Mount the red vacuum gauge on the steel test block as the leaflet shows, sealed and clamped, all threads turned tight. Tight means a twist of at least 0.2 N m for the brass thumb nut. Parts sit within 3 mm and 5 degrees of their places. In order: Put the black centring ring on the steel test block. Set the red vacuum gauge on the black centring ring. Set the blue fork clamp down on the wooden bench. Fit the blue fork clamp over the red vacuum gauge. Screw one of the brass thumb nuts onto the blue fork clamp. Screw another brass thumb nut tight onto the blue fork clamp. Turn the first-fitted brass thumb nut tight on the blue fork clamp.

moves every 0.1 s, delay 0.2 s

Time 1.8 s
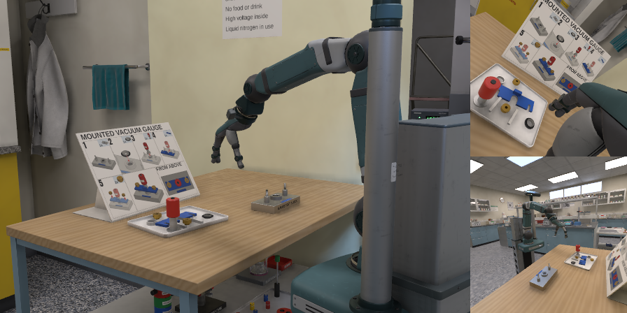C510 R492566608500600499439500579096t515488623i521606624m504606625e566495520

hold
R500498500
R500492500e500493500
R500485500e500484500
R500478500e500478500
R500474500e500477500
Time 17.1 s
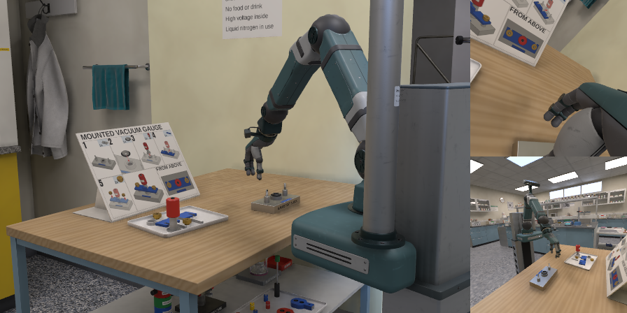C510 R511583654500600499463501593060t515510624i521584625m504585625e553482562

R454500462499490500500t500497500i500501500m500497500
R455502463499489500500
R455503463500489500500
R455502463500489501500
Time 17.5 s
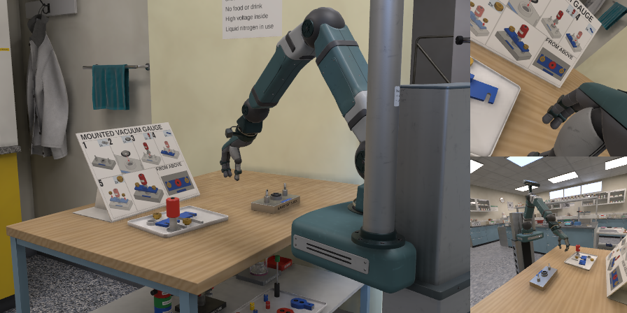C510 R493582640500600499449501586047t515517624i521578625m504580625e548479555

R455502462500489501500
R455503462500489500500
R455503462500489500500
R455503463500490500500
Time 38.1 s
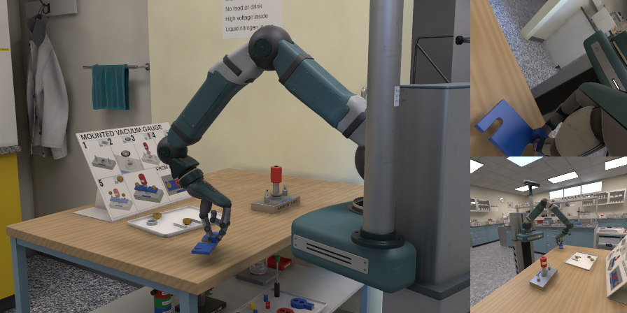C510 R484602557496599485597500476000t515537624i516557625m507545563e517490540

R499513501
R500506500
hold
hold
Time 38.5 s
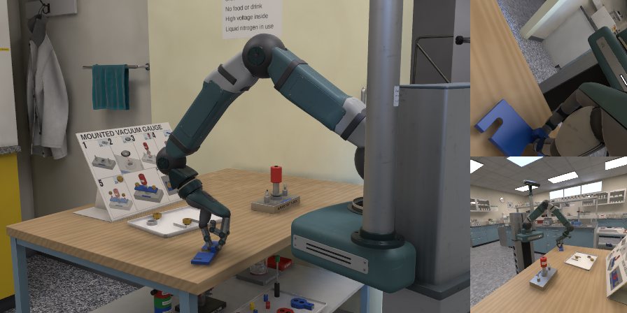C510 R484609558497599485597499475000t515537624i516557625m507545563e513495541

hold
Rt502516494i503486494
R500500500t499500500i500499500
Rt500498500i500502500
Rt500496500i499504500
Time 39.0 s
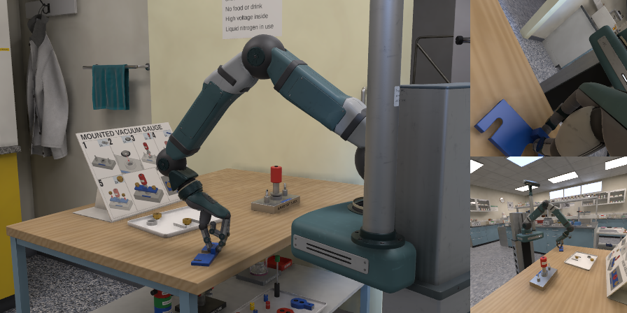C510 R484610558497599485597500475000t515536624i516558625m507545563e513495541

Rt500489500i499510500m500500502
Rt500485500i499515500m500497504
Rt500489500i499510500m500499505
Rt501495500i500504500m500498508
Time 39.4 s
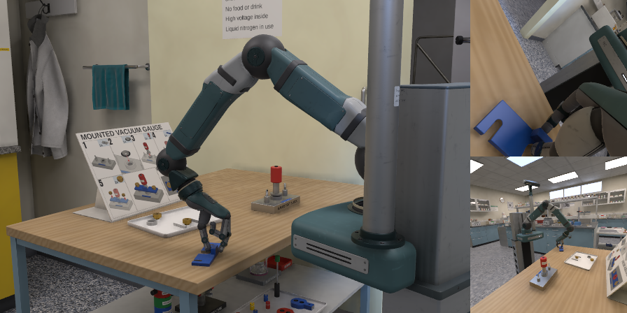C510 R484610558497599485597500475012t515529624i515565625m507545564e513495541

Rm500500506
Rm500500506
R500494500
R500485500
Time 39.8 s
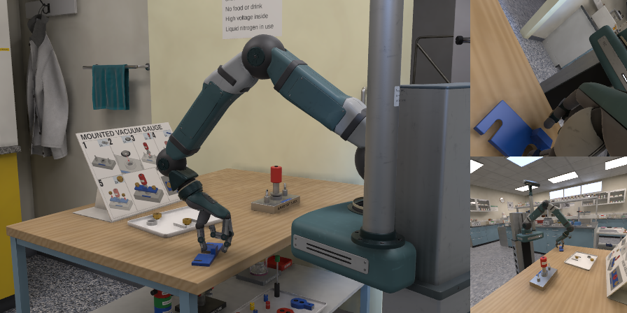C510 R484610558497599485597500475022t515521624i515572625m507543572e513495541

R500479500
R501480500
R500486500
R500493500
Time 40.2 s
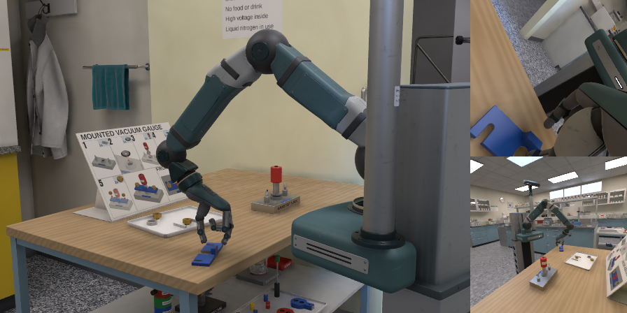C510 R484604558496599485597500475022t515521624i515572625m507543574e515492540

hold
hold
hold
R500500493499496503500t500498500i500503500
R500500486498491507500
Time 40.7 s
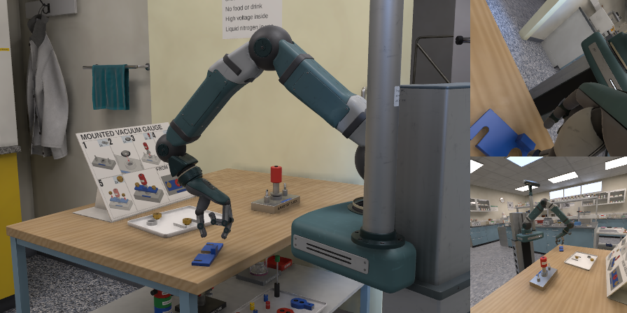C510 R484601558496599485597500475022t515521624i515572625m507543574e517490540

R501500479498487510500
R501499477498486511500
R500499477498484511500t500499500
R500500477498484511500
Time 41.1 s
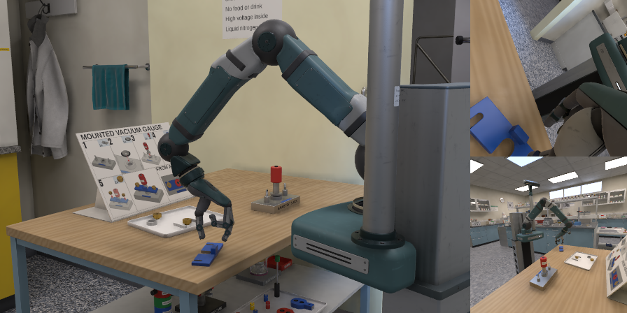C510 R483601552490598482599507486025t515519624i515575625m507543574e519487536

R500500477498484510500
R500500477498483510500
R500500478498483510500
R500500479498483510500
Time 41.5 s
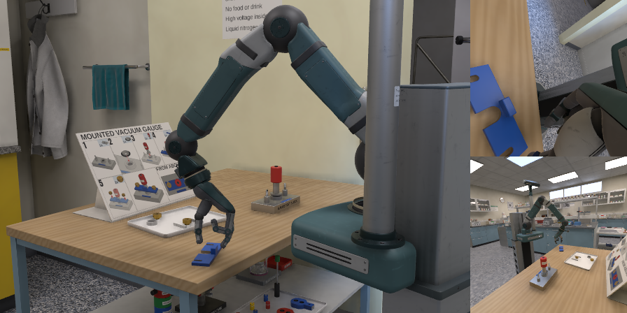C510 R483601542480595476597523508026t515519624i515575625m507543574e524480529

R500500479498483510500
R500500478499483510500
R500500478499483510500
R500500479499483510500
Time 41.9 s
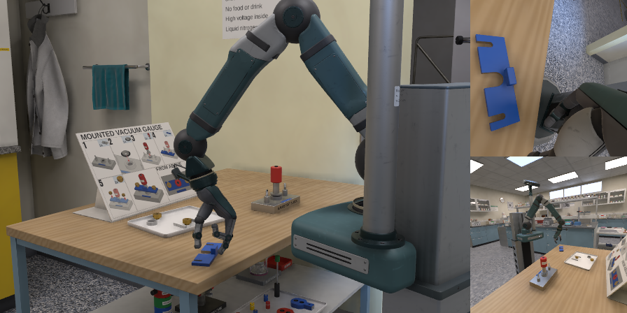C510 R482601532473591468588537530026t515518624i515575625m507543574e529476523

R499500479499483509500
R499500479499483509500
R499500479499483509500
R499500479499483509500
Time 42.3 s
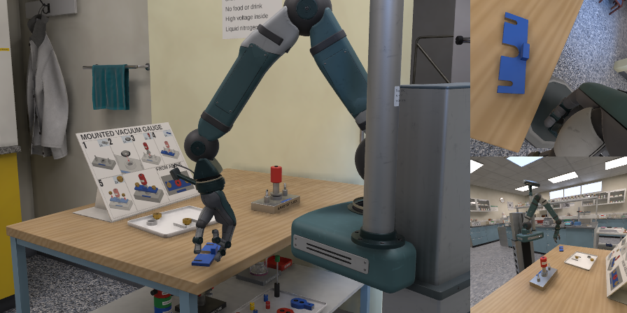C510 R481601522470586459572549549026t515518624i515575625m507543574e534473518

R499500479500483509500
R499500479500483509500
R499500479500482509500
R499500478500482509500
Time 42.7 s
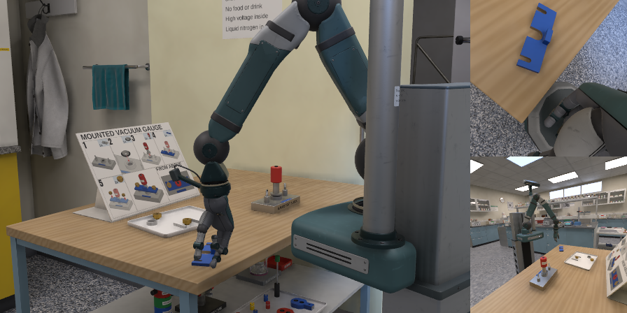C510 R481601513470582451551557564026t515518624i515575625m507543574e538471514

R499500478500483509500
R498499477500483509500
R499500477501483509500
R498500477501483510500
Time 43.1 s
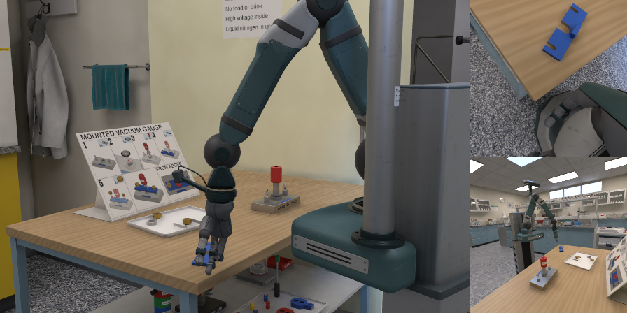C510 R480601504473578444526562574026t515518624i515575625m507543574e540469511

R498500477501483510500
R499500476501483509500
R499500476501483509500
R498500476501483510500
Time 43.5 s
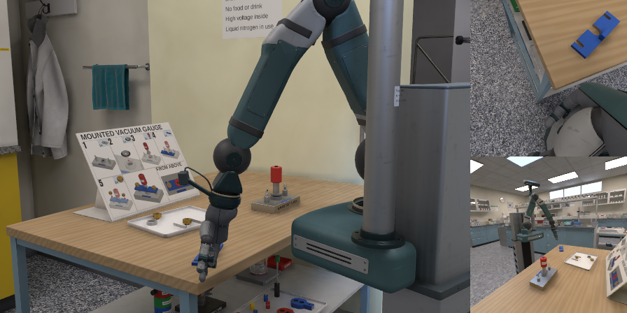C510 R479601494477575439498563578026t515518624i515575625m507543574e542469509

R499500475501483510500
R499500475502483510500
R498499475502483510500
R499499475502483510500
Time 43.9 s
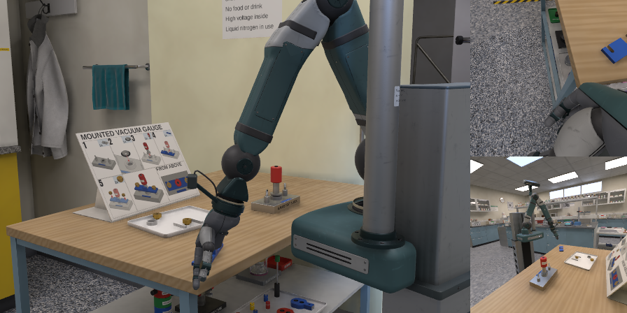C510 R479601484483574435471559575026t515518624i515575625m507543574e542469506

R499500475502484510500
R499500475502484511500
R499500474502484511500
R499499474502484511500
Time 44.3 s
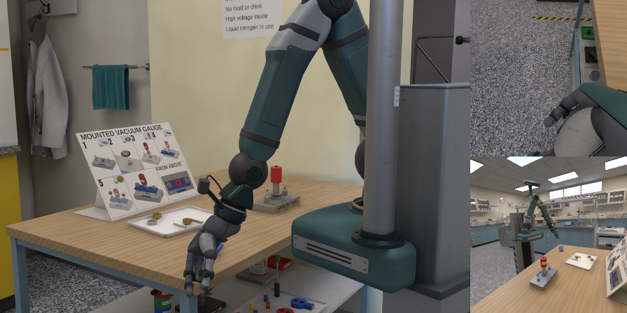C510 R478601475488574434445551567026t515518624i515575625m507543574e541470502

R499499474502484511500
R499500474502484512500
R499500473502485512500
R499499473502485512500
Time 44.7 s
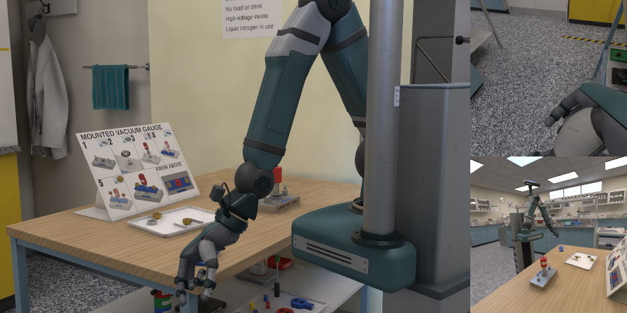C510 R477601464492575434424538553026t515518624i515575625m507543574e538471498

R500499474502485512500
R500500473502485513500
R500500473502486513500
R499500474502487513500
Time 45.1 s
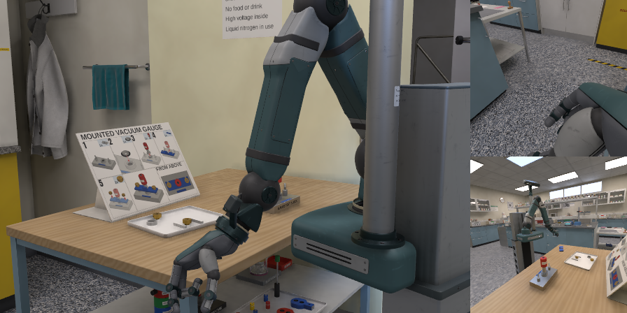C510 R477601454493576436409522536026t515518624i515575625m507543574e536474493

R500499478502489511500
R500500483502491508500
R501500491501495505500
R501500496
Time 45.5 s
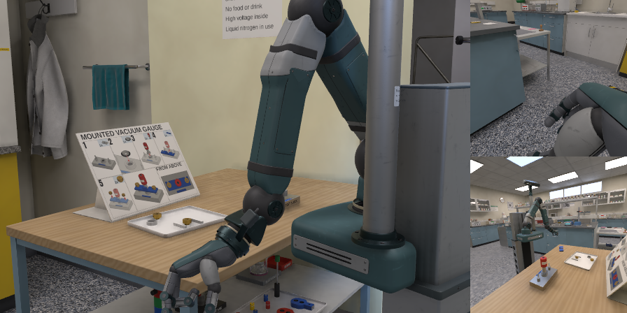C510 R476601444492577437402504518026t515518624i515575625m507543574e532477488

hold
hold
hold
hold
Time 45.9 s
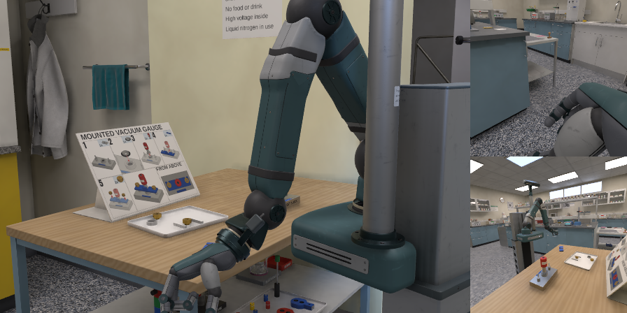C510 R476601441491578438401500514026t515518624i515575625m507543574e532478487

B500500498
B501500491
B501500480
R499500501 B502500468
B503500458
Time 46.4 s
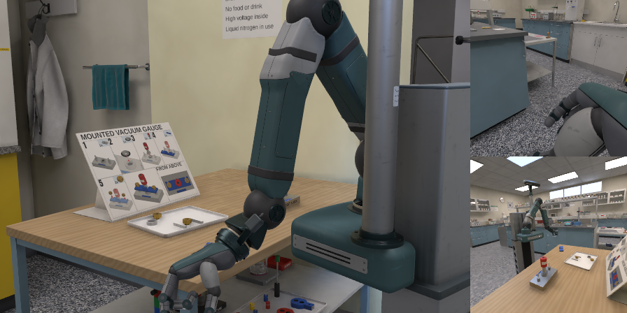C510 R475601443490578438401500515026t515518624i515575625m507543574e532478487

R500500501 B504500449
B504500440
R500499501 B505500433
B505500427
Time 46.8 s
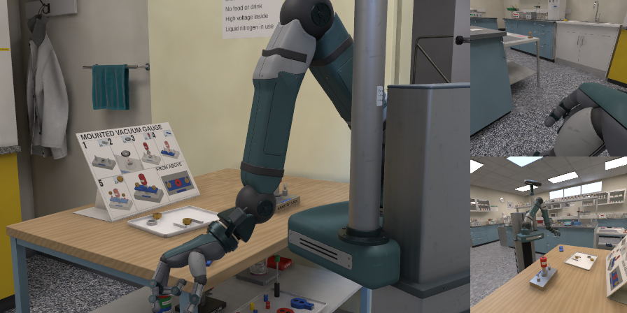C510 R468601458482578440404500528026t515518624i515575625m507543574e530478494

R500500501 B506500422
B506500419
B506500417
B506499415
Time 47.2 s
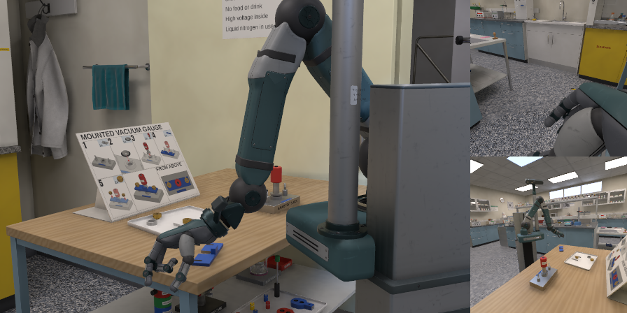C510 R460601485470578445412500548026t515518624i515575625m507543574e529478506

R500500501500501500500 B506499416
B506499419
B505499424
R501499499500500500500 B505500429
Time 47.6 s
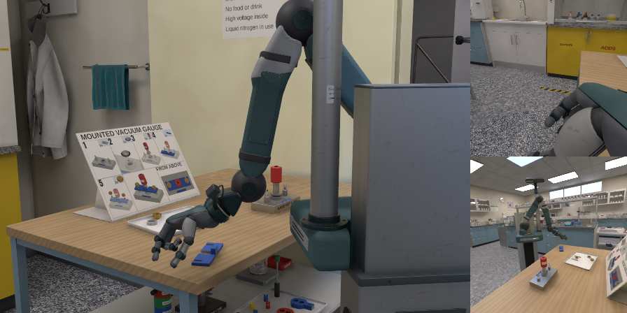C510 R459601517457577454426500568026t515518624i515575625m507543574e530478521

B504500435
B504500442
R500500500 B504500450
B503500460
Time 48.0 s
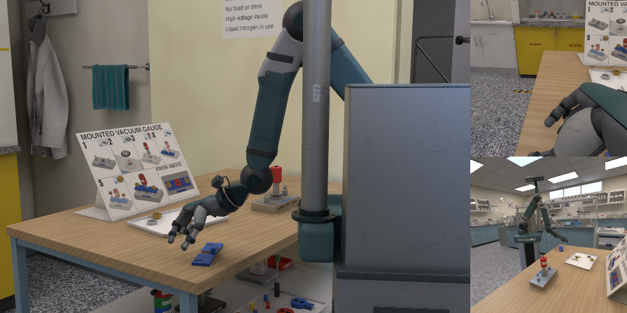C510 R464601543449577463441500581026t515518624i515575625m507543574e535478533

R500500500 B502500471
R500500499 B501500482
B500500492
R500500499 B495500492
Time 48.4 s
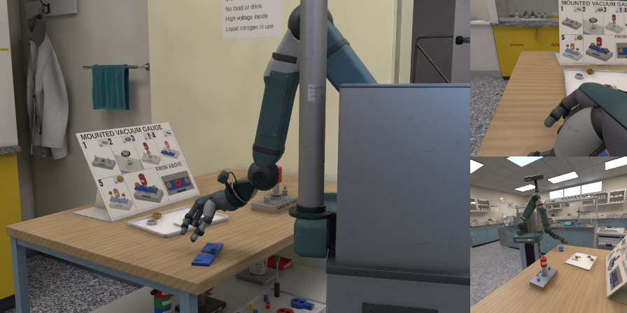C510 R469601556445577469450500587026t515518624i515575625m507543574e538478540

B487500484
R500500499 B477500470
R500500500 B468501458
B459502446
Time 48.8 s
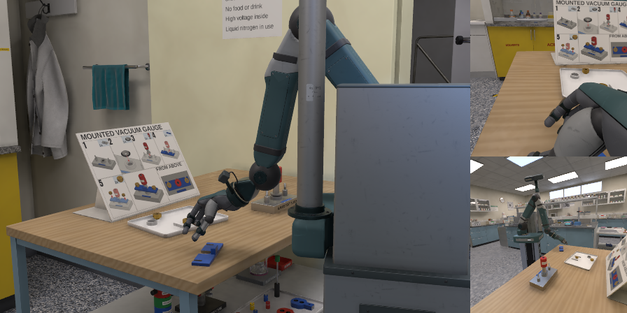C510 R470601557444577470453500589026t515518624i515575625m507543574e539478539

B452503437
R500499500 B446503431
B442504426
B439504421
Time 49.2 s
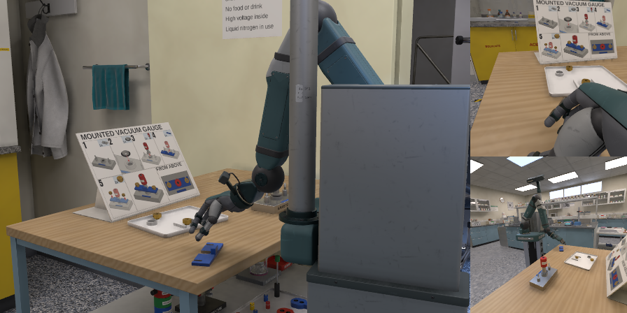C510 R473601558440577480468500595026t515518624i515575625m507543574e538478530

B437505419
B438504420
B440504423
B444504427
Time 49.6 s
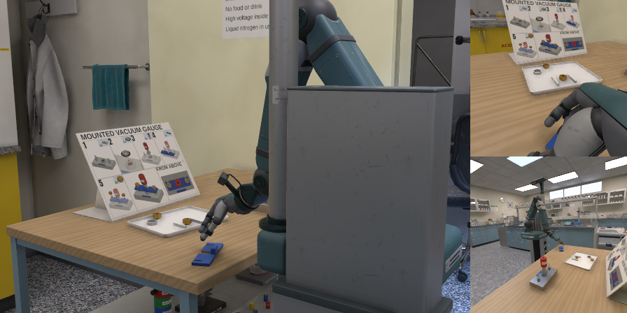C510 R478600557437577494491500600026t515518624i515575625m507543574e535478515

B449503434
B455503443
B463502453
B472502464
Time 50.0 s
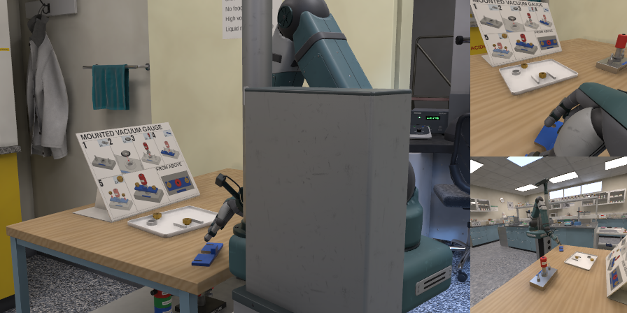C510 R481600556437577507511500599026t515518624i515575625m507543574e529478503

B482501478
R500500500 B491501489
hold
hold
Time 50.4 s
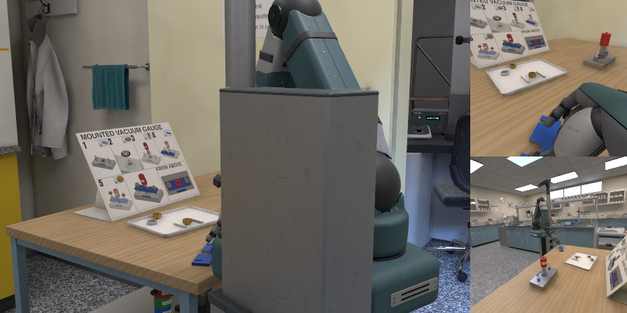C510 R483600555438577513521500598026t515518624i515575625m507543574e525478497

R503507504500500499500 B500500500
R505514506500501498500
R504517506
R503517504
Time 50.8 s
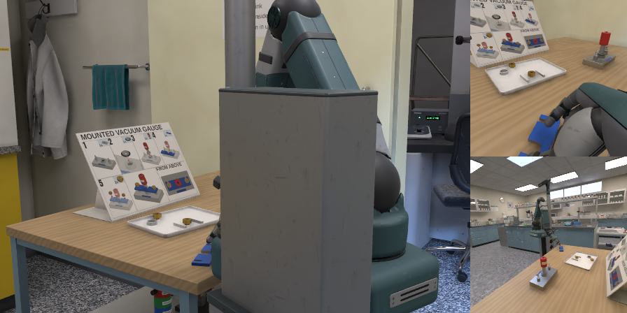C510 R484602555439578513521500598026t515518624i515575625m507543574e524479497

R502516501
R501513500
R500508500
hold
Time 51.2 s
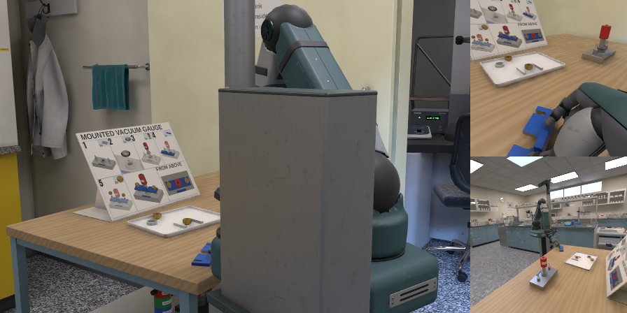C510 R484609557439578513521500598026t515518624i515575625m507543574e522484503

hold
Rt499505500i500495500
hold
Rt499505500i500495500
Rt499505500i500495500
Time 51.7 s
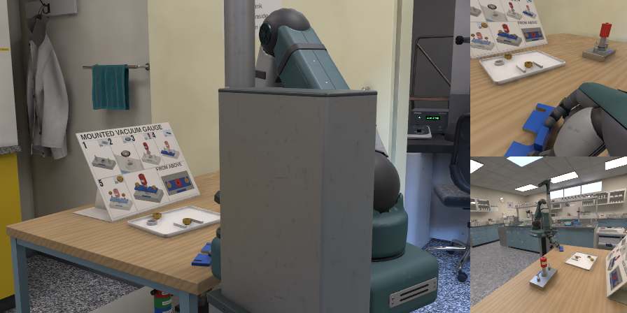C510 R484610557439578513521500598025t516519624i515574625m507543574e521485505

Rt499505500i500495500
Rt499505500i500495500
Rt499505500i500499500
Rt499505500
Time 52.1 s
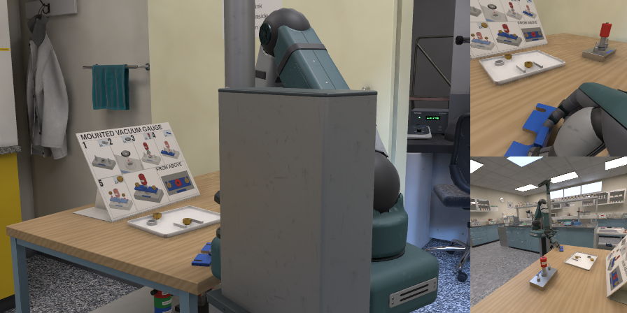C510 R484610557439578513521500598016t516525625i515568626m507543574e521485505

Rt499506498i500492498
Rt500517494i502480494m500500497
Rt502527489i505470488
Rt502527490i505473489m500500497
Rt502526491i505475490m500500497
Rt501518495i503482495m500500497
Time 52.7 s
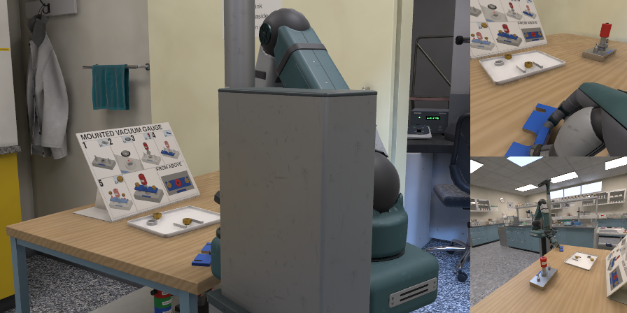C510 R484610557439578513521500598011t516528624i515565625m507543572e521485505

Rt500514496i500485495m500500497
Rt500517495i500482494m500500497
Rt500516495i501483494m500500497
R501498500t501513497i502486496m500500497
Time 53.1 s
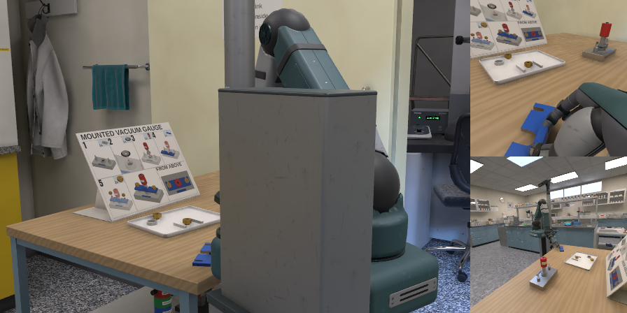C510 R484611557439578513521500598011t517528624i516566626m507543568e521485505

R501490501m500500497
R501482503m500501498
R505481511500502500500t501514496m500501498
R511484521500505500500t501516495i501485495m500501499
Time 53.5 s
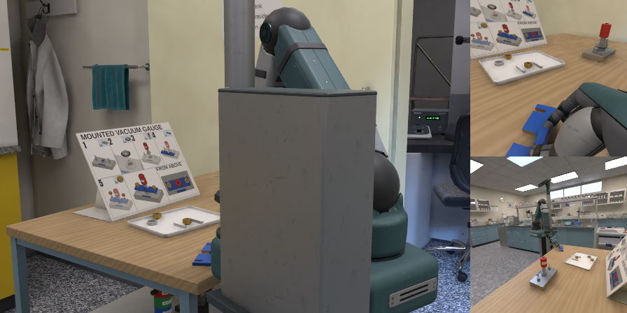C510 R485609557440579513521500598012t516528624i516565625m507543565e522484504

R517488534500507500500t502519494i502482494
R522490543500509500500t502521493i503479493
R524490548501509501500t502524491i504476491
R525489549501509501500t503527490i505473489
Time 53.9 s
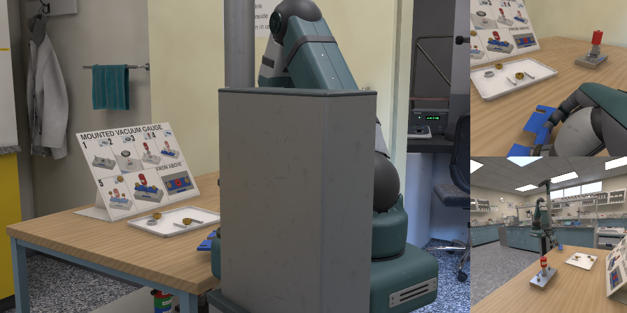C510 R489603565440579517527500596012t516528624i515565625m507545563e527480501

R526489550501508500500t503529489i505471488
R526489550501508500500
R526490549501508500500
R526490549501507500500
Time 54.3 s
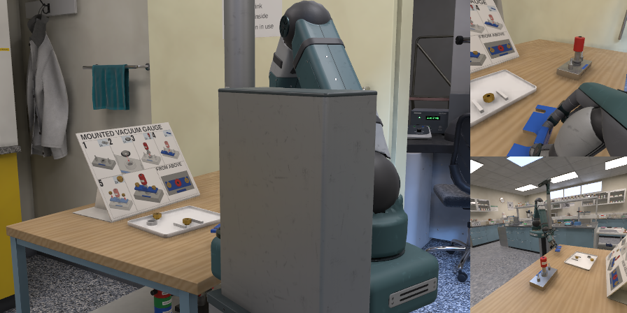C510 R498598585442578525539500592011t516529624i517565625m507545563e532482505

R527489549502507500500
R527489549502507501500t507529489i501471487
R526489549501506501500
R525489547501506500500
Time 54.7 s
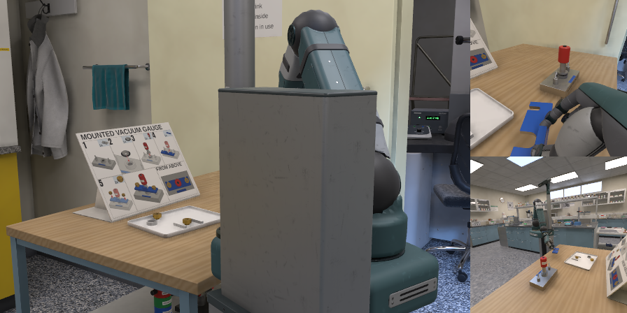C510 R508594606445577531548499588011t514529624i520565626m507545563e536486511

R521491539501504500500
R516494529501503500500
R509496515501502500500
R505498505
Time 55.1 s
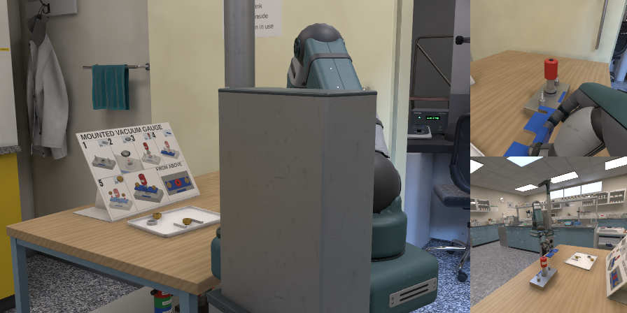C510 R518590625447577536555498584011t518528624i515565625m507545563e540492517

R502499500
hold
B501500500
Rt501530488i505472488 B510500498
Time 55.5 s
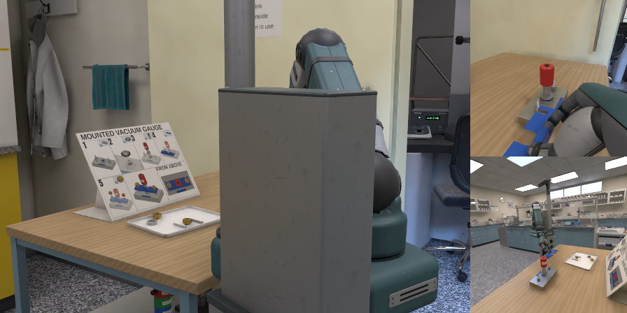C510 R520589629448577537556498583011t518528624i515565625m507545563e541494519

B523500495
B534500492
B534500492
B522500494
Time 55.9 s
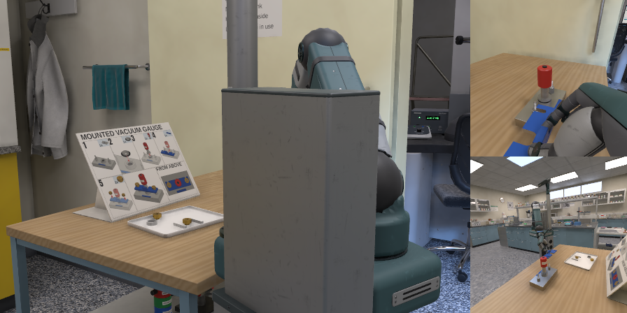C510 R524589631448577538556497583011t517529624i518565625m507545563e544493521

hold
hold
Rt506529488i502471487
hold
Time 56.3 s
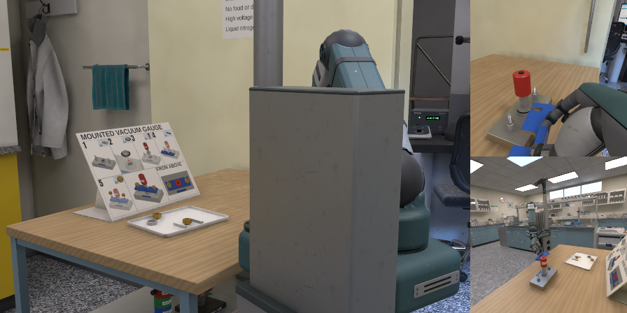C510 R536590637448577538558498582011t515529624i519565625m507545563e554494526

hold
hold
R510498505500502500500 B500500500
R521497512500504500500t500529488i505472488
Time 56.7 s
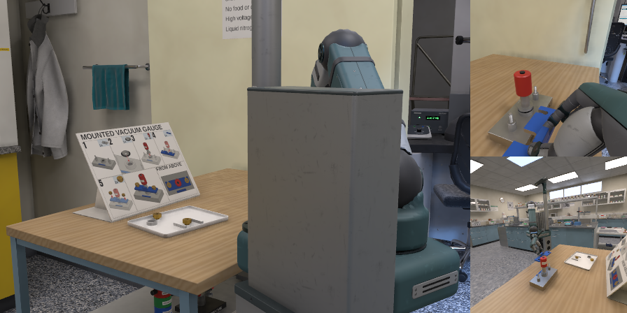C510 R535590637448577538558498582011t519529624i515565625m507545563e553493526

R528495522501505500500
R527493530501505500500
R520493538
R510494540501502500500t503529489i501470487
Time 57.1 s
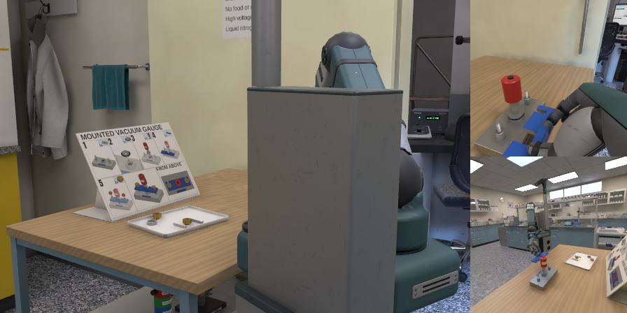C510 R542589642450576541561498579011t519529624i518565625m507545563e556495528

R503495534
R499496524
R499497513
R500498504501500500500
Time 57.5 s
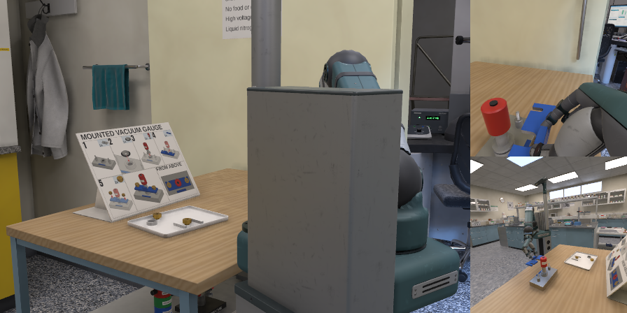C510 R547586657451576543563497577011t516529624i517565625m507545563e558505534

R501499500
hold
R500501500t505530488i504471487
R499509501502501501500
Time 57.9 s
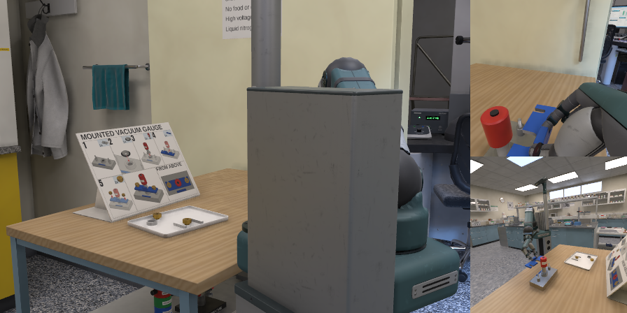C510 R547586660451576543563497577011t516529624i516565625m507545563e558508536

R498516502503501502500
R498514501
R499505500501500500500
hold
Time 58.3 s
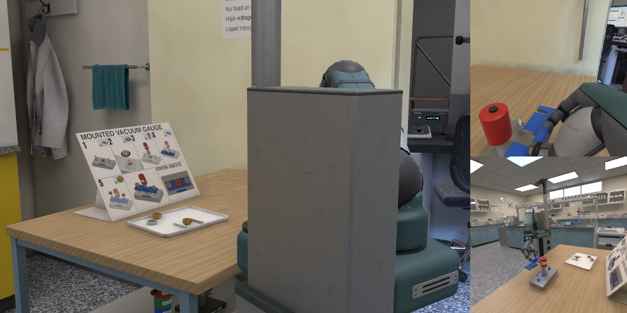C510 R547589661450574545564496577011t519528624i516565625m507545563e558510537

hold
Rt501530488i504472488
hold
R499499500501499499500
